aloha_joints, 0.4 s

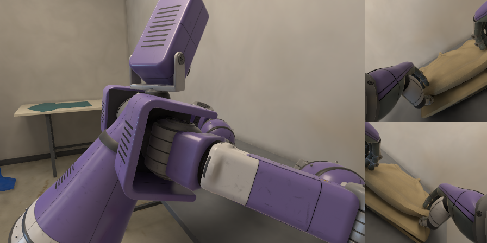R joints 106 60 -95 120 19 -42 71, 556 -135 862, 33 14 -93, 87 35 36, 28, tips 15 25 124, 21 69 126, 4 68 126, -13 68 123. L joints 114 22 -107 125 25 -113 122, 485 52 864, 34 13 -93, -87 -33 -36, 28, tips 15 -25 124, 21 -69 126, 4 -66 125, -13 -69 122. Torso joints 361. Base. Camera -76 -599 1273, 38 90 -22, 92 -39 -1
[1.984, 0.382, -1.867, 2.185, 0.440, -1.976, 2.127, 0.29, 0.015, -0.025, 0.124, 0.021, -0.069, 0.126, 0.004, -0.066, 0.125, -0.013, -0.069, 0.122, 1.847, 1.043, -1.656, 2.100, 0.333, -0.739, 1.233, 0.30, 0.015, 0.025, 0.124, 0.021, 0.069, 0.126, 0.004, 0.068, 0.126, -0.013, 0.068, 0.123, 0.361, 0.000, 0.000, 0.000]

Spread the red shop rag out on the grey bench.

[1.983, 0.411, -1.808, 2.182, 0.518, -1.930, 2.092, 0.38, 0.015, -0.021, 0.124, 0.021, -0.072, 0.125, 0.004, -0.072, 0.125, -0.012, -0.073, 0.122, 1.912, 1.022, -1.679, 2.094, 0.486, -0.796, 1.162, 0.37, 0.015, 0.022, 0.124, 0.021, 0.073, 0.125, 0.004, 0.072, 0.125, -0.012, 0.073, 0.122, 0.361, 0.000, 0.000, 0.000]
